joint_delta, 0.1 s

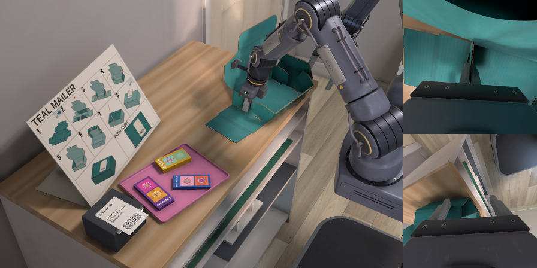R joints -25 28 -46 130 55 28 44, 375 -206 58, 22 32 -92, -93 36 -9, 95. L joints -31 57 -15 91 -20 30 38, 530 28 17, 22 0 -98, -1 -100 0, 2. Torso joints 514. Base. Camera -83 1233 1040, 42 -63 -65, -83 -55 0

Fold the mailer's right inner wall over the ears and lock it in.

R330524462533475365717500 L506514503503500487498498 T499 B500500500
